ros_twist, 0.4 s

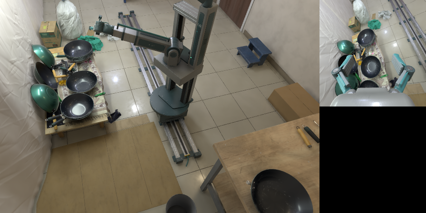R 426 -553 708, -23 -75 -62, -80 51 -31, 96. Base. Camera 1148 1002 1827, -43 -43 -79, -75 66 5

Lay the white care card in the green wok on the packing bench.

twist: {linear: {x: 0.000, y: 0.000, z: -0.093}, angular: {x: 0.00, y: 0.00, z: 0.00}}
gripper: {position: 0.096}
cmd_vel: {linear: {x: 0.000, y: 0.000}, angular: {z: 0.000}}
